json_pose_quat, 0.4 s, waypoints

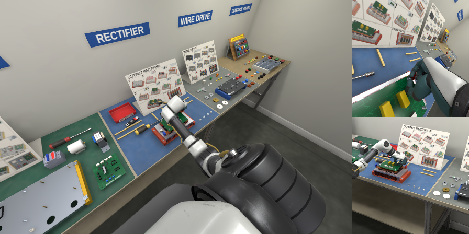R 504 -444 80, 5 -7 -100, 61 -79 9, 2, tips 17 34 107, 18 59 108, 6 43 74, -10 40 66, -21 39 60. Base. Head -39 48. Camera 52 -53 698, 52 -42 -75, -63 -77 0
{"arm": {"position": [0.504, -0.444, 0.080], "rotation": [0.042, 0.946, 0.322, 0.013], "gripper": 0.002, "thumb": [0.017, 0.034, 0.107], "index": [0.018, 0.059, 0.108], "middle": [0.006, 0.043, 0.074], "ring": [-0.010, 0.040, 0.066], "little": [-0.021, 0.039, 0.060]}, "base": [0.000, 0.000, 0.000], "head": [-0.685, 0.838]}

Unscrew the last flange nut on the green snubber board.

{"arm": {"position": [0.505, -0.445, 0.078], "rotation": [0.042, 0.944, 0.327, 0.013], "gripper": 0.000, "thumb": [0.018, 0.036, 0.105], "index": [0.019, 0.054, 0.106], "ring": [-0.010, 0.040, 0.065], "little": [-0.021, 0.039, 0.059]}}
